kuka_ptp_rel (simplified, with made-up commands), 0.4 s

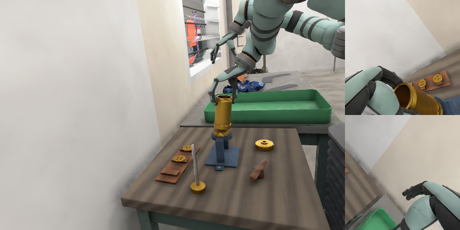R joints 108 91 -68 113 112 -91 78, 540 -278 293, 0 0 -100, 100 0 0, 81, tips 13 -10 103, 18 89 104, 3 90 105. L joints 134 37 -102 108 107 -102 153, 530 15 198, 13 5 -99, -91 -38 -14, 43, tips 12 -9 104, 17 -65 105, 3 -65 106. Torso joints 150. Camera 459 694 391, 32 -89 -31, -95 -29 -14

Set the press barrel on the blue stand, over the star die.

L: PTP_REL {A1 -0.98, A2 -0.33, A3 -0.48, A4 0.01, A5 -1.33, A6 0.49, A7 0.43}
L: GRIP(28.0)
